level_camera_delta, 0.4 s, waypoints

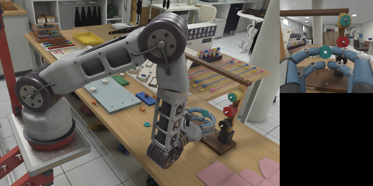R 296 494 701, 72 -17 67, 68 -4 -74, 23, tips 19 -21 131, 18 18 131, -18 9 128, -18 -10 128. Base. Camera 648, 4 51 86, 100 -8 0

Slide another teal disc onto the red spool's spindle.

R523500454514508490485t500505498i500494497m500500500r500500500 B500500500
